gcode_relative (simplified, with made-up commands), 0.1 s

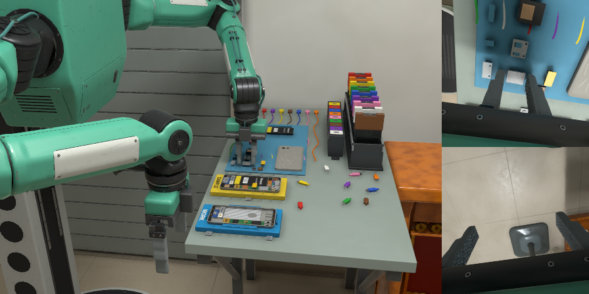R 394 -360 149, 0 0 -100, 0 100 0, 110. L 442 243 27, -1 0 -100, 100 1 -1, 30. Base. Camera 626 -1062 666, -18 89 -41, 98 18 -3

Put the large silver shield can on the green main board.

T2 G91 G1 X-0.1 Y0.4 Z-0.5
